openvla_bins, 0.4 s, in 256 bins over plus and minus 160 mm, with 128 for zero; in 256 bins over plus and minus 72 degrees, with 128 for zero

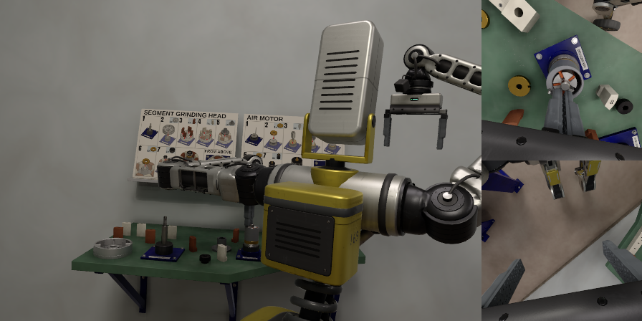R 431 -43 882, -5 100 7, -81 -8 58, 110. L 28 218 1240, -5 100 6, -65 2 -76, 2. Base. Camera 418, 5 -100 -7

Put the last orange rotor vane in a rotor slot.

128 128 128 128 128 128 255 128 125 128 128 128 128 21 128 128 128
